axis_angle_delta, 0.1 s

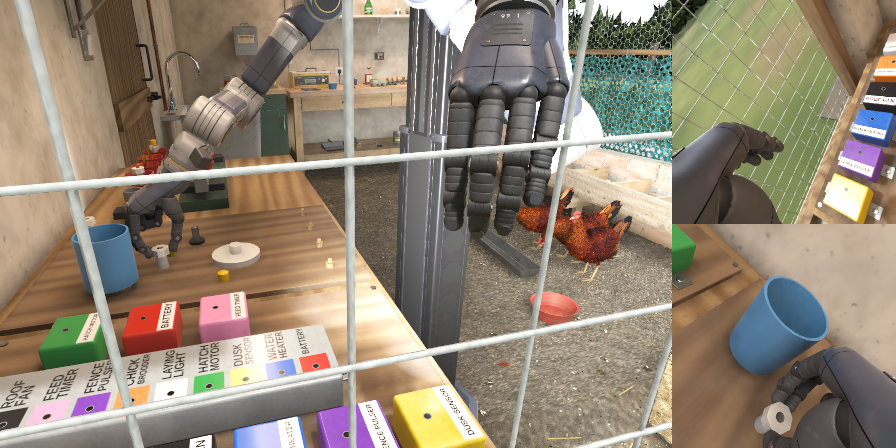R 529 32 900, 0 0 -100, 99 -12 0, 24, tips 15 27 124, 24 67 125, 6 67 125, -10 40 65, -21 39 59. L 322 552 1109, 0 0 -100, -77 -64 0, 96, tips 15 12 123, 21 -106 124, 4 -106 125, -13 -107 122, -28 -104 102. Base. Camera 578 801 1221, -43 -82 -38, -88 47 -2

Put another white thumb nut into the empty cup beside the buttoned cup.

right position: -0.1 -1.0 1.6; rotation: -0.23 -0.36 0.90 1.1; gripper: 0.9; thumb: 0.1 0.5 -0.1; index: -0.1 -0.3 -0.1; middle: 0.0 -0.2 -0.1; ring: 0.0 0.0 -0.2; little: 0.0 0.0 -0.2
left position: 0.0 0.0 0.0
base: 0.0 0.0 0.0
